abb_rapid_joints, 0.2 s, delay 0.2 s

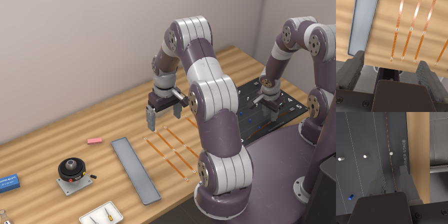R joints 24 29 70 62 -49 17 109, 382 -388 56, 1 -25 -97, -100 -7 1, 28. L joints -17 36 17 93 0 35 17, 466 64 211, 0 0 -100, 0 -100 0, 94. Torso joints 818. Camera -359 665 1170, 59 -44 -67, -59 -81 1
T_ROB_R: MoveAbsJ [24.0,29.3,70.2,62.0,-49.4,17.4,109.2], vmax, fine, tool0;
T_ROB_R: g_MoveTo 28.4;
T_ROB_L: MoveAbsJ [-17.1,35.7,17.1,92.5,-0.1,34.6,17.1], vmax, fine, tool0;
T_ROB_L: g_MoveTo 94.0;
Set_torso [817.8];

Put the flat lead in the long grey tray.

T_ROB_R: MoveAbsJ [24.1,31.0,70.6,60.2,-50.0,17.3,109.7], vmax, fine, tool0;
